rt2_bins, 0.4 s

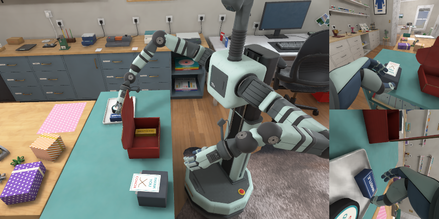R 634 -253 74, 53 -15 -84, 28 96 0, 54, tips 12 6 105, 20 72 106, 5 72 106, -8 34 55. L 443 330 209, 28 -69 -67, -93 -37 0, 32, tips 12 -17 105, 18 -61 105, 3 -62 105, -10 -62 102. Base. Camera 679 749 788, -26 -75 -60, -94 35 -4

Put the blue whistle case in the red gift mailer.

0 134 131 124 128 128 130 85 128 128 128 128 128 128 128 128 128 128 128 128 128 128 128 128 128 128 153 128 128 128 128 128 128 128 128 128 128 128 128 128 128 128
